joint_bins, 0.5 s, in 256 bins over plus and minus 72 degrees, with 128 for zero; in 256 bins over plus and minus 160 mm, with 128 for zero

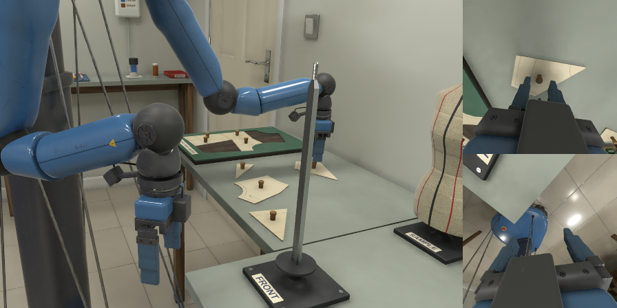R joints 8 -27 137 0 -110 -8, 260 -240 73, 0 0 -100, 0 -100 0, 94. L joints 28 23 79 0 -102 -10, 515 451 48, 0 1 -100, 32 -95 -1, 38. Torso joints 658. Base. Camera 470 -786 456, -17 93 -32, 98 19 3

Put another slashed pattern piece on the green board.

128 128 128 128 128 128 255 128 128 125 128 131 128 102 128 128 128 128
